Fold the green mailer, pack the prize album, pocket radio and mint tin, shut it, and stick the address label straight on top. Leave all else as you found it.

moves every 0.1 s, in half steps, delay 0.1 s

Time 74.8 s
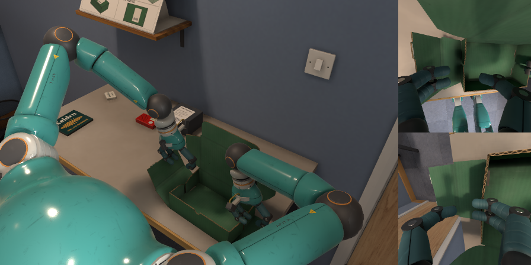C537 R542703405524595481426531560024t500478629i512520631m488520631e569630356 L488684450526596500575479437047t500533630i512469631m488469631e409590463

L460476524458506484500
L448488540463504478500
L435502551469502471500
L428516558470502467500
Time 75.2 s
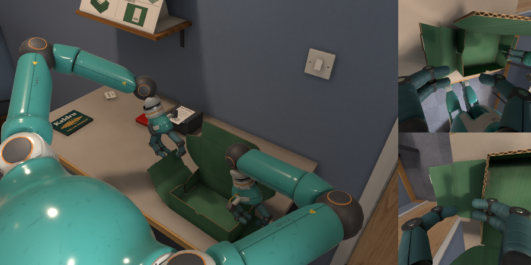C537 R541703405524595481426530560024t500478629i512520631m488520631e569630356 L480678454537588471569453445048t500533629i512468631m488468631e389601465

L430530558472502467500
L441554550475502470500
L452576539477500474500e490538505
L459592532482500478500e505546514
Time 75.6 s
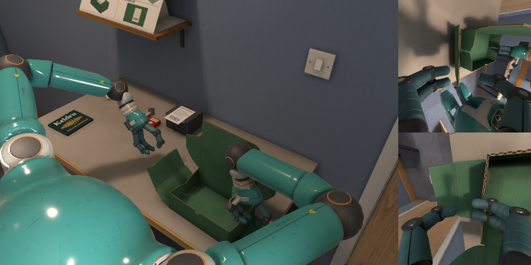C537 R541703406524595481426531560024t500478629i512520631m488520631e569630356 L465683465556570455554428456048t500533629i512468631m488468631e372612463

L469590527486500479500e514552519
L481558514491500487500e513538509
L494520505e504514504
Ri500509504
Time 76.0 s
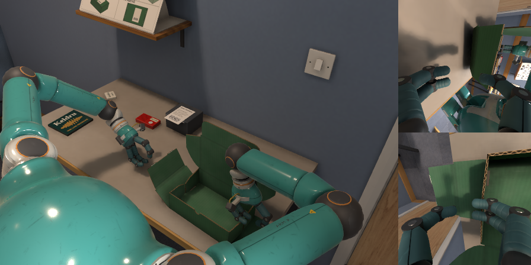C537 R541703406524595481426531560024t500478629i512520631m488520631e569630356 L458700470565556448543417465048t500533629i512468631m488468631e374621466

hold
Ri500508504
hold
L513512491t500499501i500501500
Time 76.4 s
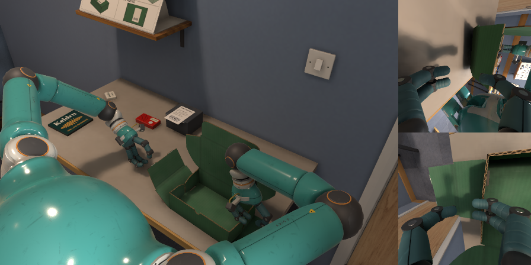C537 R541702406524595481426530560025t500478629i512520631m488520631e568630356 L458700470565556448543417465048t500533629i512468631m488468631e374621466

L533532472498500498500t500494500i500505499m500505499
Rm500507504 L550534457496500496500t500499501i500501500m500501500
L559516452496500496500t500492497i500507498m500508498
L563502449496500496500t500500499i500501500m500501500
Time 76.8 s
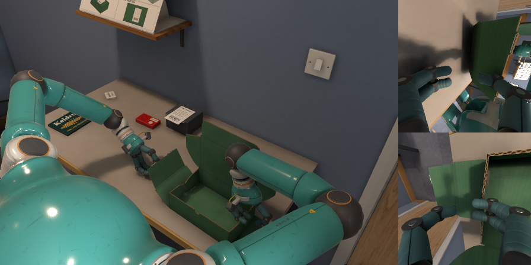C537 R541702406524595481426530560025t500478629i512520631m488520631e568630356 L465705463566554447542416466042t500530630i512471631m488471631e377625467

L565494447495500494500t500501500i500499500m500499500
Ri500507504 L558490454495500494500i500498501e529504509
Rm500507505 L546484463495500494500t500502501
L539482470
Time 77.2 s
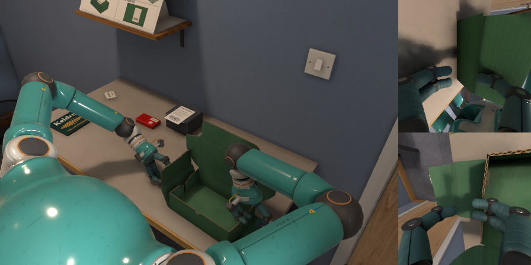C537 R541703406524595481426530560024t500478629i512520631m488520631e568630356 L478703453567549445538413469041t500529629i512471631m488471630e383627470

L537482472498498496500t500502500
L537482472502500502500
L537482470507500511500
L530484479509500513500t500501501
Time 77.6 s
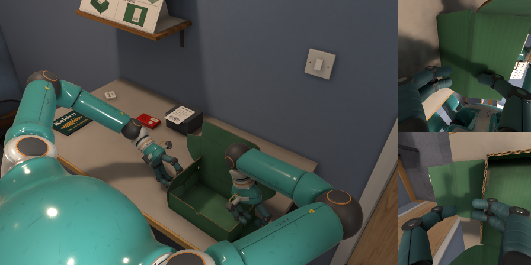C537 R541702406524595481426531560024t500478629i512520631m488519631e568630356 L486699447567549445539413469042t500530629i512471631m488471630e387627471

Rm500508504 L517494490
L506502497502500502500
hold
hold
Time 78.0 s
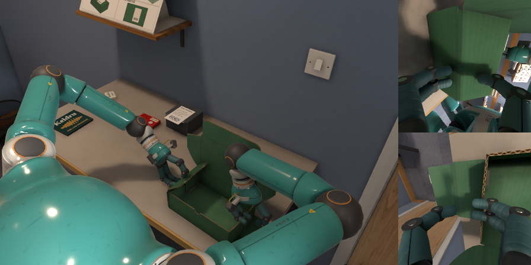C537 R541702406524595481426531560024t500478629i512520631m488519631e568630356 L488697444565554447542416466042t500530629i512471631m488471630e391622471

L506506497509500513500t500501502
Ri500506503 L512508495519502524500t500503502i500498500m500499500
L513508493523502528500
Rm500509504e497510506 L514510495525502530500t500503502e581416488
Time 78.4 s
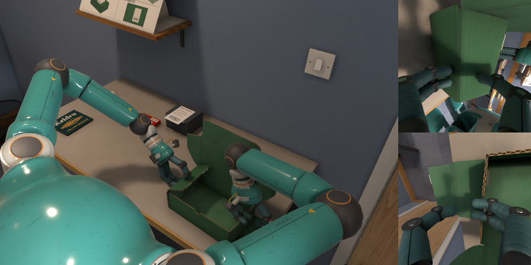C537 R541702406524595481426531560024t500478629i512520631m488519631e568630356 L490698444559565452550424459043t500531629i512471631m488470630e395617471

L512512495525500530500t500503501e592414478
L510514495525500530500t500502501e601414467
L510514495525500530500t500502501i500501500e606420457
L510516495525500532500t500498500i500503499m500502500
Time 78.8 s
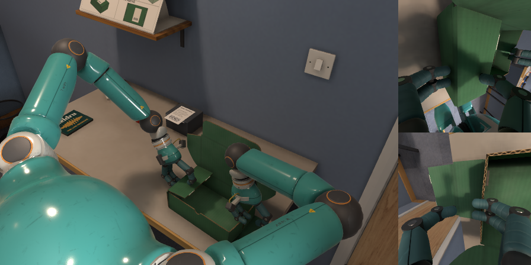C537 R541703406524595481426531560024t500478629i512520631m488520631e568630356 L491701443544583465564444448047t500533630i512469631m488469630e412600467

Rm500509504 L508514497523500530500t500497499m500503499
L506516497523500530500e591460444
L506518497525500530500t500498500e579476450
L506520497525500530500t500498500i500504500m500504500e575486452
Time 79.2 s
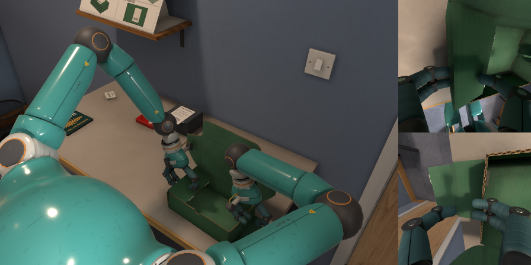C537 R541703406524595481426530560024t500478629i512520631m488520630e568630356 L491703443524595480574468440043t500531629i512470630m488470629e433587456

Ri500506503 L506518497523500530500t500499500i500503500m500503500e577490448
L506522497523500528500t500500501m500502501e575500448
L506536499518500522500t500501501i500501501m500501501e566514459
Rm500508504 L504544500512500515500t500500501i500502500m500502500e552528477
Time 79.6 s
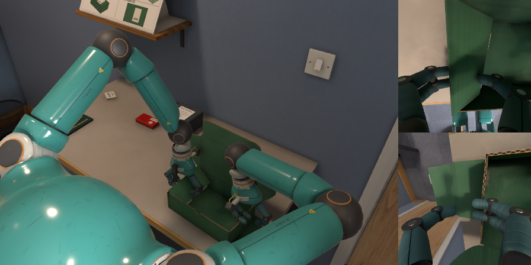C537 R541702406524595481426530560025t500478629i512520631m488520630e568630356 L491707442505600496577494437041t500530628i512471630m488471630e448585446

L502532502t500497500i500504499m500505499e527524493
Rm500507504 L498516504502500502500t500496499i500506498m500506498e508512501
L499506506t500495499i500506499m500506499
L498504504m500505499
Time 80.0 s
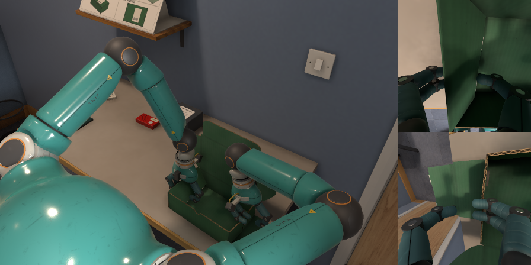C537 R541703406524595481426530560025t500478629i512520630m488521630e568630356 L491712443500600500578500437037t500528629i512474629m488474629e454589444

Ri500506504 L498504504t500495499i500505500m500505500
L497504506t500494498m500505499
L497504506t500494498i500505499m500505499
Rm500506504 L496504504t500493498i500505499m500506499
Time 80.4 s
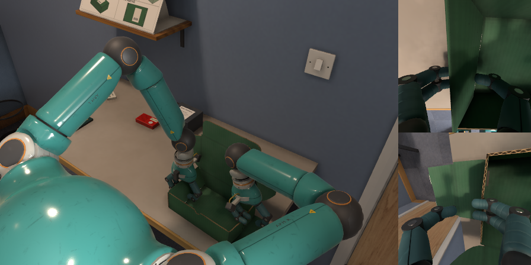C537 R541703406524595481426530560024t500478629i512519630m488521631e568630356 L490712444500600500577500437030t500525628i512478629m488478629e454589444

L497504506t500492498i500506499e491504511
L495502507t500491497i500506499m500506499e488506515
L495504507t500490496i500506499m500506499e489506513
Rm500505504 L495504507t500488495i500506499m500506499e491506511
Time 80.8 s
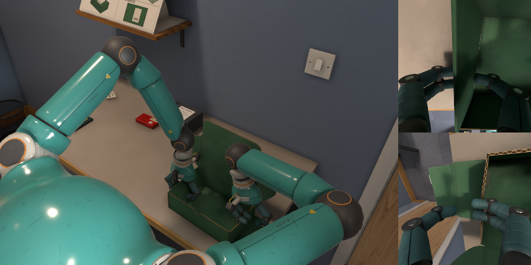C537 R541703406524595481426531560024t500478629i512519630m488521631e568630356 L490712444501600500577499437025t500524629i512481629m488482629e452589446

Lt500488495i500506499m500506499e493504509
Lt500487494i500506499m500507499
Ri500508505 Lt500485493i500507498m500507498
Lt500484492i500507498m500508498
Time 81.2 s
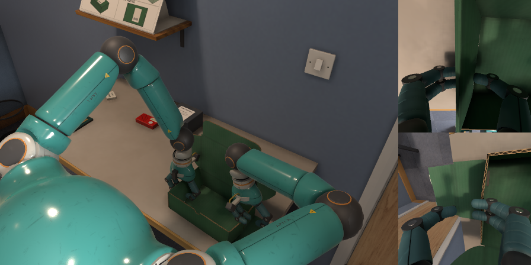C537 R541703406524595481426531560024t500478629i512519630m488520631e568630356 L489712444501600500577499437021t500522630i512484629m488484629e451590447

Rm500505503 Lt500484491i500508497m500508497
Lt500484490i500509497m500509497
Lt500483489m500509497
hold
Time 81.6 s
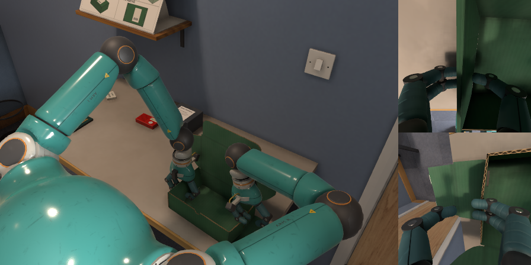C537 R541703406524595481426531560024t500478629i512519630m488520632e568630357 L489712445501600500578499437018t500521631i512485629m488485629e451590447

Ri500509505 Lt500482489i500510497m500510497
Rm500504502
Lt500481488i500511496m500511496
hold
